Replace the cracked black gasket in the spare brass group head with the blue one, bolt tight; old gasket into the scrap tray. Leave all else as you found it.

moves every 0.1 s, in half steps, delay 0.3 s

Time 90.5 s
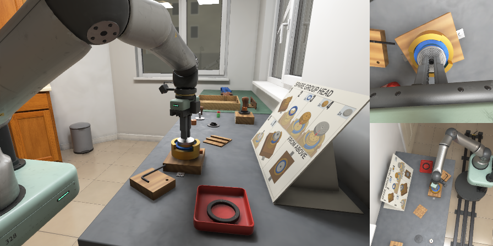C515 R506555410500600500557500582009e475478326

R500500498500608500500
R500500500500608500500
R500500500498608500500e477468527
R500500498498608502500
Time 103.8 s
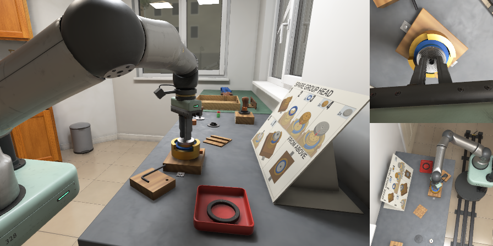C515 R506556409500600500445500584019e480489323

hold
hold
R500500500500526500500e498498500
R500500500500570500500
R500500500500600500500e486468507
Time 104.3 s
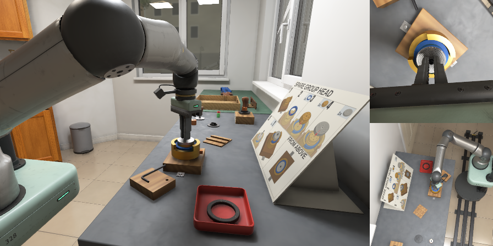C515 R506556409500600500445500584009e480489323

R500500500500608500500
R500500500500608500500e483466511
R500500500498608500500
R500500500498608500500
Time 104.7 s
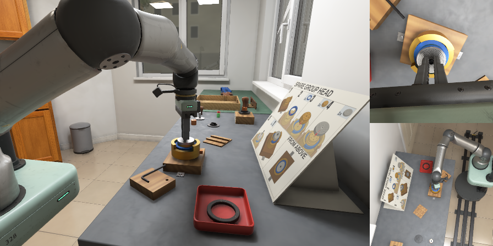C515 R506556409500600500488500599009e478485324

R500500498500608500500e479464515
R500500498500608500500
R500500498498608500500e479466521
R500500498498608500500
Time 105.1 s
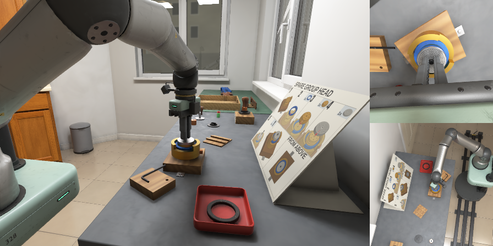C515 R506556410500600500566500576009e474476327

R500500498500608500500
R500500498500608500500e475468525
R500500498498608502500
R500500498498608502500
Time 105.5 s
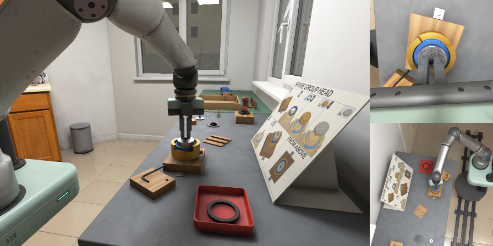C515 R506556410500600500599500513009e469469332

R500500498498608500500e475474527
R500500498498608500500
R500500498500608500500
R500500500500608500500e475478527
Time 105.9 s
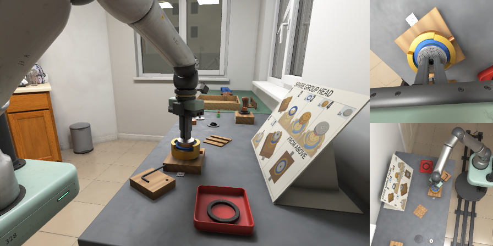C515 R506556410500600500569500427009e463462338

R500500500498608500500
R500500500498608500500
R500500500498608500500e479484525
R500500500500608500500
